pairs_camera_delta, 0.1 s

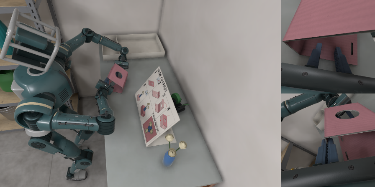R -236 -98 1276, 3 -60 80, 81 49 33, 2. L -169 -136 1442, -17 98 -1, -98 -17 8, 30. Base. Camera 1018, 6 -66 -75

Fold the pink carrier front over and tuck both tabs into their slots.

R: position x=-7 y=+12 z=+14 rotation rx=-1.9 ry=+7.2 rz=-7.2 grip=-2 | L: position x=-2 y=+5 z=+6 rotation rx=+0.9 ry=-0.1 rz=+0.1
